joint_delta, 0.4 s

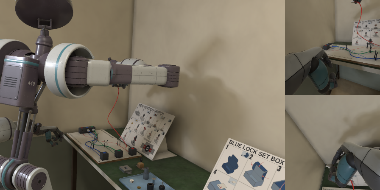R joints 101 39 -90 114 36 -71 143, 768 -1 1185, 43 61 -66, 75 -65 -11, 1, tips 25 42 134, 27 71 136, 9 56 78. L joints -15 33 1 123 41 -31 22, 467 249 811, 27 -50 -82, -96 -10 -26, 10, tips 24 -37 134, 26 -79 136, 9 -54 93. Torso joints 540. Base. Camera -975 -980 1481, 90 41 -17, 42 -91 6

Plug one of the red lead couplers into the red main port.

R500500500500501500500499t501508496i501492495m500500500 Lt499500500i499500500m500500500 B500500500
